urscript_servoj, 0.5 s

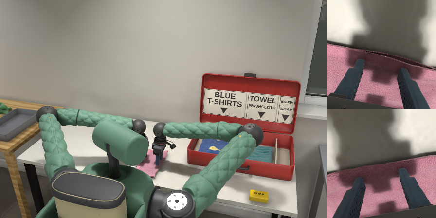R joints 102 27 -103 114 97 -74 -6, 649 44 37, 0 9 -100, -100 -1 0, 50. L joints 106 47 -109 121 97 -73 -18, 650 144 35, 0 -9 -100, 100 0 0, 50. Torso joints 458. Base. Camera -813 -510 1146, 84 30 -44, 32 -95 -3
servoj([1.7830, 0.4795, -1.8028, 1.9891, 1.6942, -1.2875, -0.1049]) # right
rq_move(138) # right
servoj([1.8545, 0.8209, -1.9029, 2.1165, 1.6939, -1.2827, -0.3194]) # left
rq_move(139) # left
set_torso([0.458])
set_base([0.000, 0.000, 0.0000])

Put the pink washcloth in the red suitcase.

servoj([1.7738, 0.4693, -1.8150, 1.9896, 1.6736, -1.2891, -0.0921]) # right
servoj([1.8433, 0.8113, -1.9121, 2.1171, 1.6718, -1.2846, -0.3060]) # left
set_base([0.000, 0.000, 0.0002])
